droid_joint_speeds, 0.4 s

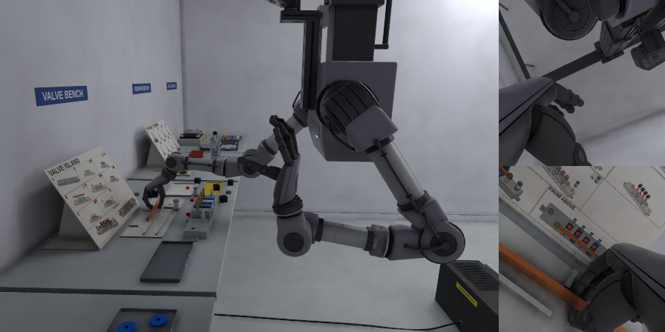R joints 37 10 57 15 -58 -11, 675 -362 22, 0 0 -100, 100 6 0, 20, tips 15 29 124, 22 64 126, 5 64 125, -11 40 66, -27 37 59. L joints -40 11 137 7 69 5, 244 277 414, 76 -17 62, 61 -13 -78, 96, tips 15 12 123, 26 -105 124, 5 -106 125, -16 -106 122, -40 -102 103. Torso joints 510. Base. Camera 245 1030 545, 2 -97 -24, -100 -3 1

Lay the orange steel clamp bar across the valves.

[0.00, 0.00, 0.00, 0.00, 0.00, 0.00, 0.90, 0.000, 0.014, 0.000, -0.003, -0.017, 0.000, 0.000, -0.013, 0.000, 0.000, 0.000, 0.000, 0.000, 0.000, 0.000, 0.00, 0.00, 0.00, 0.00, 0.00, 0.00, 0.00, 0.000, 0.000, 0.000, 0.000, 0.000, 0.000, 0.000, 0.000, 0.000, 0.000, 0.000, 0.000, 0.000, 0.000, 0.000, 0.000, 0.000, 0.000, 0.000]
